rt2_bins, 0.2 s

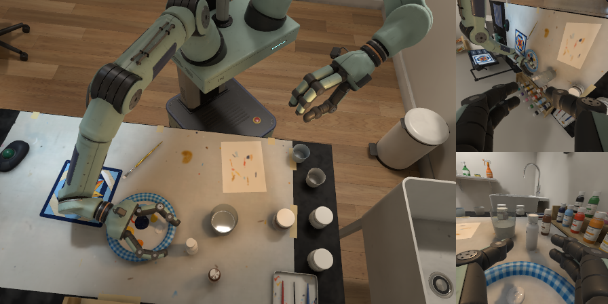R 541 -668 811, 83 52 -21, 53 -85 0, 70, tips 0 -47 176, 15 45 178, -15 45 178. L 576 -238 1115, -13 -80 -59, 27 55 -79, 50, tips 0 37 177, 15 -35 178, -15 -35 178. Camera 765 -688 1693, -33 34 -88, 64 77 6

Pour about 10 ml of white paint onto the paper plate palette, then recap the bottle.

0 134 132 127 128 128 128 142 128 130 128 128 126 128 128 126 128 128 128 128 128 128 128 171 128 128 128 128 128 128 128 128 128
